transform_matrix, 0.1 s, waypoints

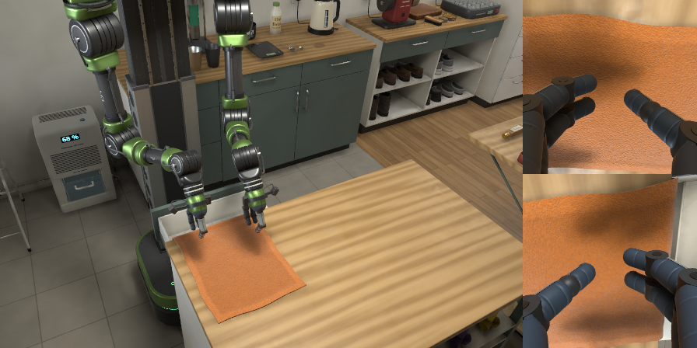R 477 -86 895, -1 0 -100, -100 1 1, 25, tips 0 -22 146, 12 20 147, -12 20 147. L 540 86 899, 1 0 -100, 100 -1 1, 24, tips 0 22 146, 12 -20 147, -12 -20 147. Base. Camera 1425 -376 1901, -69 37 -62, 46 89 2
right matrix: -0.010 -1.000 -0.011 0.477 -1.000 0.010 0.000 -0.086 0.000 0.011 -1.000 0.895; gripper: 0.025; thumb: 0.000 -0.022 0.146; index: 0.012 0.020 0.147; middle: -0.012 0.020 0.147
left matrix: 0.007 1.000 0.007 0.540 1.000 -0.007 -0.001 0.086 -0.001 0.007 -1.000 0.899; gripper: 0.024; thumb: 0.000 0.022 0.146; index: 0.012 -0.020 0.147; middle: -0.012 -0.020 0.147
base: 0.000 0.000 0.000

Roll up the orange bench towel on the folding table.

right matrix: -0.010 -1.000 0.005 0.587 -1.000 0.010 0.000 -0.084 0.000 -0.005 -1.000 0.902; gripper: 0.026; index: 0.012 0.021 0.147; middle: -0.012 0.021 0.147
left matrix: 0.006 1.000 0.023 0.627 1.000 -0.006 -0.001 0.085 -0.001 0.023 -1.000 0.902; middle: -0.012 -0.022 0.147
